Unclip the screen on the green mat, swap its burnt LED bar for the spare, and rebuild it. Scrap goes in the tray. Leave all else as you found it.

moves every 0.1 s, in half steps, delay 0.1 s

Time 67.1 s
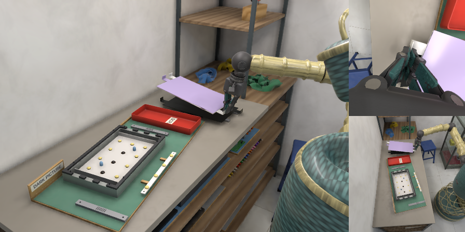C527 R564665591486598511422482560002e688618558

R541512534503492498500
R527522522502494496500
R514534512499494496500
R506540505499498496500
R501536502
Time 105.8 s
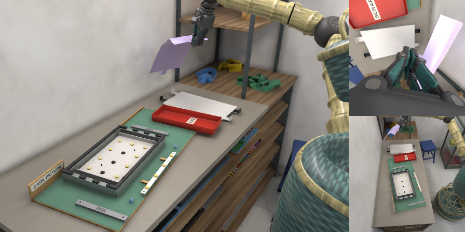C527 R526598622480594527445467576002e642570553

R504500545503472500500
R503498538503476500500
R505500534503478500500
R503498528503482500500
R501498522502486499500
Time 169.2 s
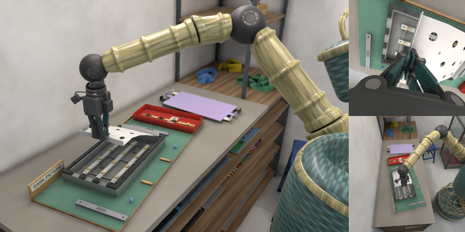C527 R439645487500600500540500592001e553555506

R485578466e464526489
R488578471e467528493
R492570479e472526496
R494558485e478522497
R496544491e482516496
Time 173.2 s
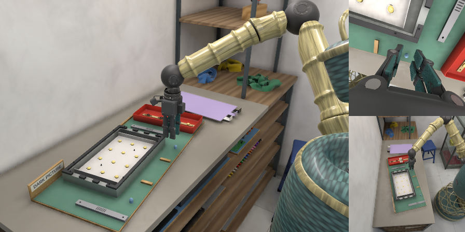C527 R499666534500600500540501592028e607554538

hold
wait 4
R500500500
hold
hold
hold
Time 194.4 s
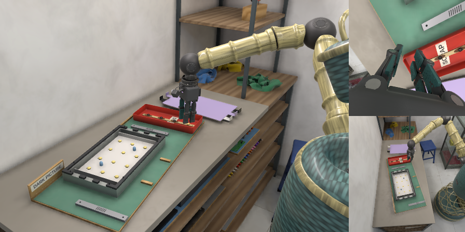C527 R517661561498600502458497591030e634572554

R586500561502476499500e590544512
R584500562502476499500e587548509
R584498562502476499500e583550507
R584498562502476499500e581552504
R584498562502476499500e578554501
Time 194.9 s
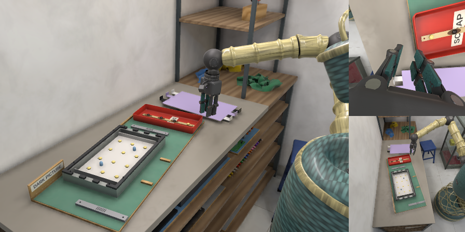C527 R540661578497600502438497579030e660585558

R584500562502476499500e574558499
R583500560502476499500e572564499
R582500559503476498500e567574499
R573508553503480498500e557584502
R556526541502486499500e541572501
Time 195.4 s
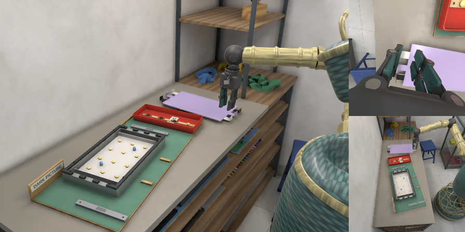C527 R563661594496600502422496562030e681604558

R535536526502492499500e523546500
R516532511502496499500
R503520500
R498508497
hold
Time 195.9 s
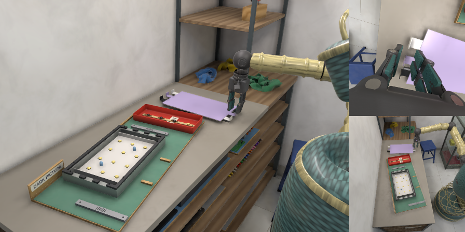C527 R572669601496600502417495556030e687616558

hold
hold
hold
R500508500500500500483
R501518502
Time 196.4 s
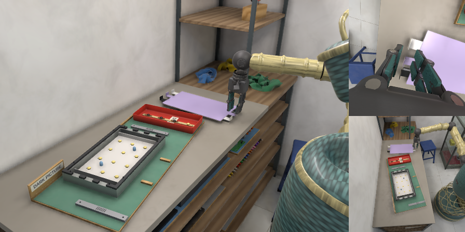C527 R572669600496600503417495556030e687616558

R501528504
R498532501
R498526497
R498516497
R499508498
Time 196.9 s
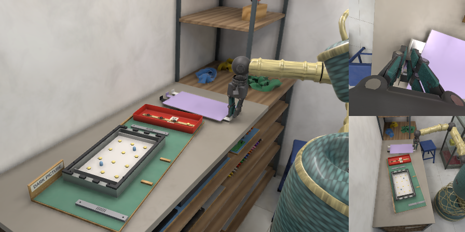C527 R572676601496600502417495556013e687617559

hold
hold
hold
R500504500
R499506498500500500487
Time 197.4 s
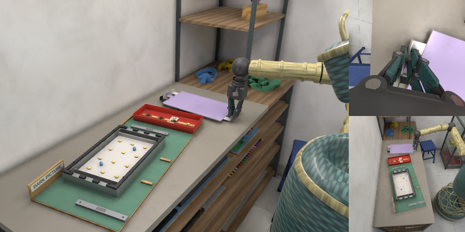C527 R572678601496600503417495556013e687618559

hold
hold
hold
hold
R499496498502500503500
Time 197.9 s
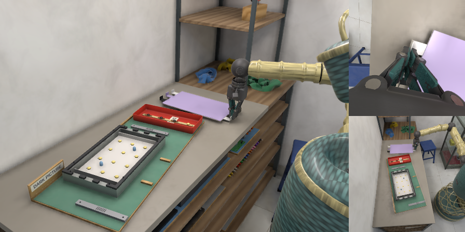C527 R571679601497600502417496556002e687617559

R499492498504500505500
R499486498507500510500
R499484498510500513500e528548494
R500486497508500511500e526554495
R502490499506500508500
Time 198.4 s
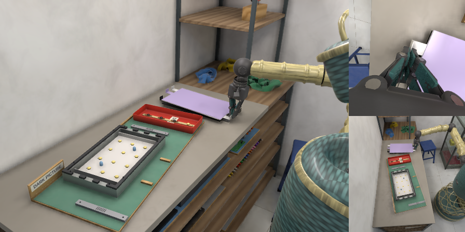C527 R571677601492599506417490555002e690622558

R500492500
R499492498502500503500
hold
R498496497502500503500
hold
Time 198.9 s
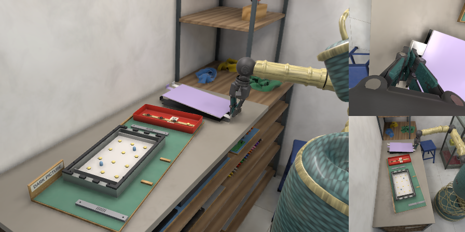C527 R572675601488599507418486555002e692626558

R499492498505500504500
R499484498
R499470496504500505500
R495462494504500505500
R487462490505504506500e498504501
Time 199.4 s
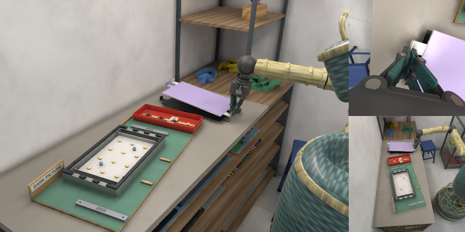C527 R571672601487599509418484555002e693627557

R478466481505506506500e488494504
R467476470504508505500e484480505
R457482460502510503500e473466508
R444490449502514503500e464454509
R433494438502516503500e453446511
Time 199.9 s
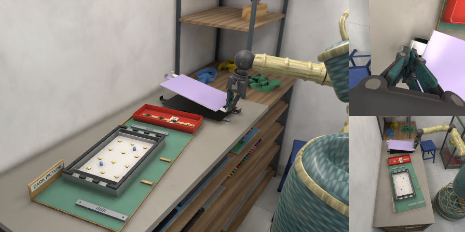C527 R565665595485598512423481560002e689621558

R425496431502518503500e443440511
R423496428500518503500e437438510
R421496429500520503500e426436508
R421498429502520503500e421426502
R423500431502520503500
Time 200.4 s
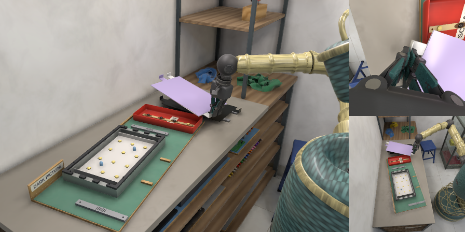C527 R544664576488598514435482574002e671602561

R423496431501518504500
R420496427501518504500
R421496429501520502500e400444490
R421496429501520502500e396450488
R421498429502520503500e397452483
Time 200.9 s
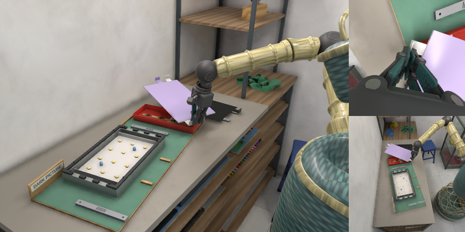C527 R523664557491598516451481585002e646583559

R421496429502520503500e398454477
R421496429502518503500e397460473
R421496429501518502500e394464470
R421498429503520500500e393466465
R421498429504520502500e394470460
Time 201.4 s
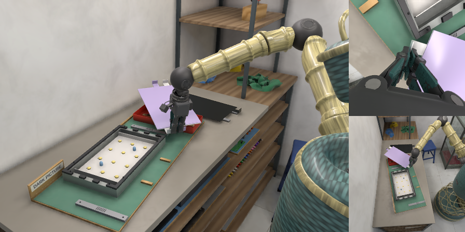C527 R501665537494598517469482593002e617571553

R421498429504518502500e397474457
R423496431501518502500
R421496429501520502500
R421498429503520500500e402486446
R423498428504518502500e405494447
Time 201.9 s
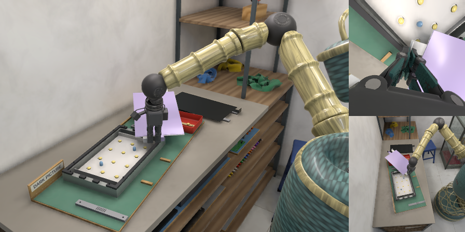C527 R480664518498598518489482598002e589565541

R421498429504518502500e408496442
R421498429501520502500
R421498429501520502500
R421498429503518500500e412504434
R424498429503518500500e415510434
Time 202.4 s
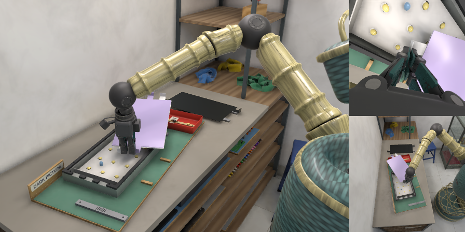C527 R458665498501598518509482598002e563564525

R424498429503520500500e418514431
R421496429504520502500
R424498432504518502500
R432500436503516500500e432524433
R441500445503516500500
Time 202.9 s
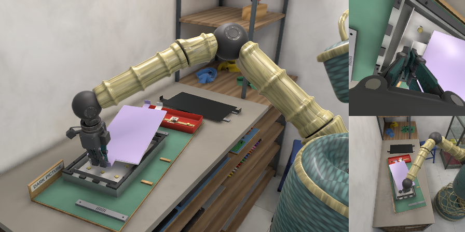C527 R437664479504598518528481594002e542568506

R452500456503512500500
R461496465503508500500
R472502473500506500500
R482512483500504500500
R492514493500502500500
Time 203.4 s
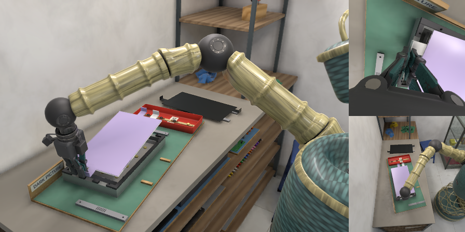C527 R424665467506598517538482591002e530574494

R498510497
R500504500
R500502500
R500500500503502498500
R502498499
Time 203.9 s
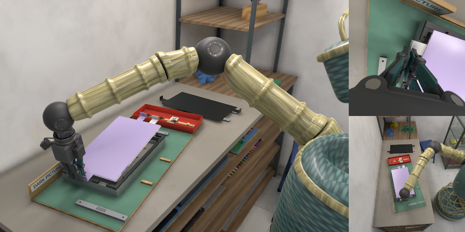C527 R423668466506599516539483590002e529576494

R502498499502500496500
hold
hold
hold
hold
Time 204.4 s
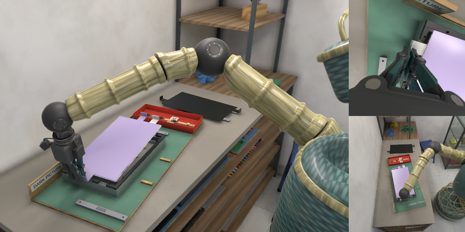C527 R423668466507599516540483590002e528576493

R500502500498500497500
R498506501493500498500
R500508503493500498500
R501506502496502495500e498518514
R500504500498502497500e497514510
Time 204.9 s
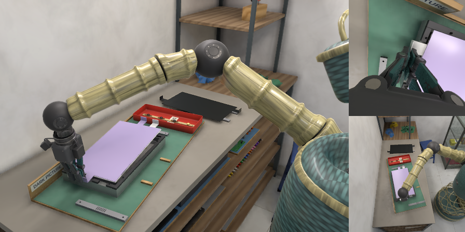C527 R423669466508599510539487591002e528578496

R499504498499500498500
R500502497500498500500
R499498496498500501500
R499498496497500500500
R499498498497500500500
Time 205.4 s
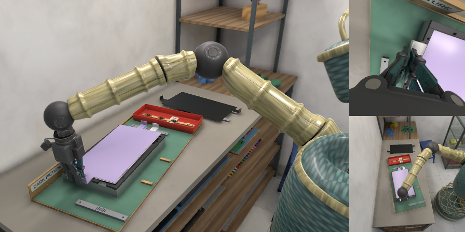C527 R422670466508600506540491591002e528580499

R500498500498500501500
R502496499498500501500
R501496502
R500498503500498500500
R501500502501496502500
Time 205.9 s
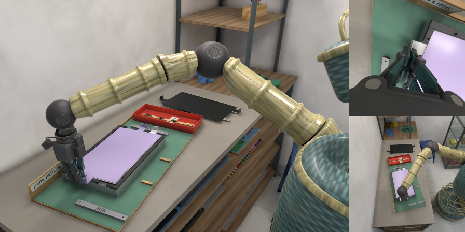C527 R422670466506600503540495592002e529581501

R503500500501498504500
R502502499502498506500
R502504499502498506500
hold
hold
